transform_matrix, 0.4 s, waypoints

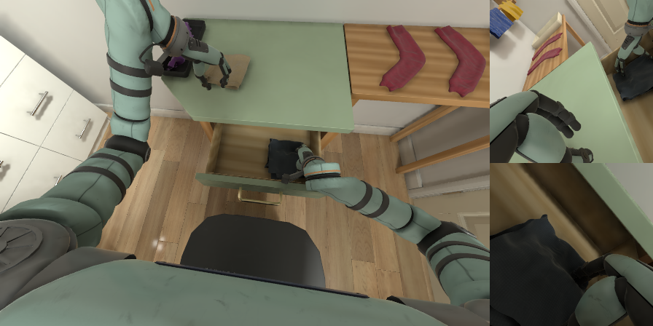R 421 -131 649, 1 0 -100, 100 0 1, 81, tips 13 -9 104, 18 88 105, 4 88 105. L 527 140 875, 0 0 -100, -40 92 0, 24, tips 13 -21 105, 18 -57 105, 4 -58 105. Base. Camera 207 10 1202, 33 8 -94, 13 -99 -4
right matrix: -0.005 1.000 0.005 0.421 1.000 0.005 -0.003 -0.131 -0.003 0.005 -1.000 0.649; gripper: 0.081; thumb: 0.013 -0.009 0.104; index: 0.018 0.088 0.105; middle: 0.004 0.088 0.105
left matrix: -0.918 -0.396 -0.001 0.527 -0.396 0.918 -0.001 0.140 0.001 -0.001 -1.000 0.875; gripper: 0.024; thumb: 0.013 -0.021 0.105; index: 0.018 -0.057 0.105; middle: 0.004 -0.058 0.105
base: 0.000 0.000 0.000

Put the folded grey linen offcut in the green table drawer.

right matrix: -0.005 1.000 -0.003 0.421 1.000 0.005 -0.002 -0.131 -0.002 -0.003 -1.000 0.670; thumb: 0.013 -0.010 0.104; index: 0.018 0.088 0.104; middle: 0.004 0.087 0.106
left matrix: -0.965 -0.257 0.045 0.571 -0.256 0.966 0.030 0.129 -0.051 0.017 -0.999 0.861; gripper: 0.037; thumb: 0.013 -0.014 0.105; index: 0.018 -0.064 0.105; middle: 0.004 -0.064 0.105
